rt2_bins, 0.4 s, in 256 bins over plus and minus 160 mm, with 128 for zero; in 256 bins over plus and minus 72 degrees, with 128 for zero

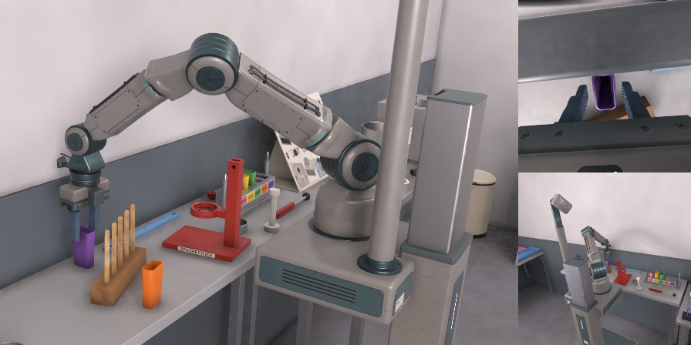R 582 280 86, 5 -1 -100, -2 -100 1, 46. Base. Camera -437 1356 701, 45 -84 -30, -87 -49 7

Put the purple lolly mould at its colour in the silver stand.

0 128 127 127 128 128 128 201 128 128 128
